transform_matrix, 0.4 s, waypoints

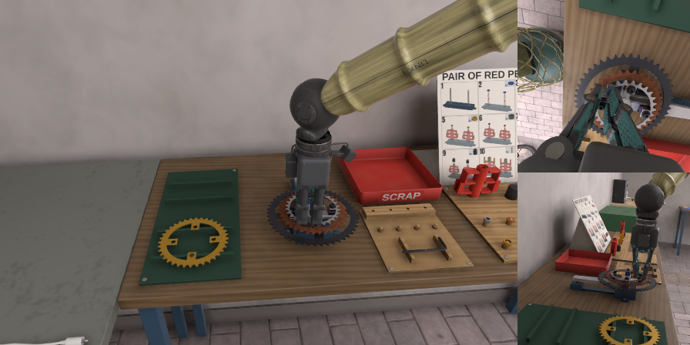R 638 -2 95, -1 0 -100, 96 -28 -1, 15. Camera 119 229 558, 81 -20 -55, -25 -97 -2
matrix: 0.280 0.960 -0.008 0.638 0.960 -0.280 -0.003 -0.002 -0.005 -0.007 -1.000 0.095; gripper: 0.015

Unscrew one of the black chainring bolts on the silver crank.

matrix: 0.039 0.999 -0.009 0.635 0.999 -0.039 -0.003 -0.003 -0.003 -0.008 -1.000 0.093; gripper: 0.000
